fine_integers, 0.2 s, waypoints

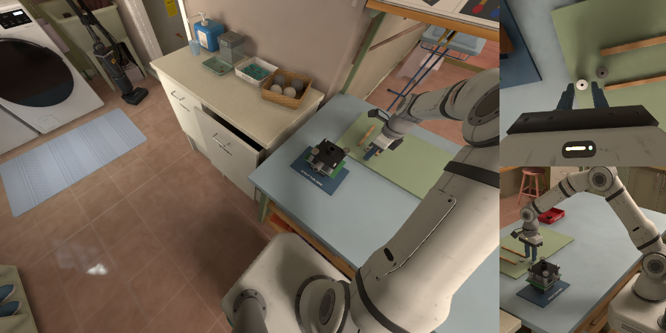R 607 140 49, -1 0 -100, 99 -12 -1, 32. Base. Camera -26 198 626, 38 37 -85, 69 -72 0
60683,14008,4866,-23483,-20772,51,3249,0,0,0

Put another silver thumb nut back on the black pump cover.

60626,13942,3939,-23492,-20758,53,3249,10,0,1
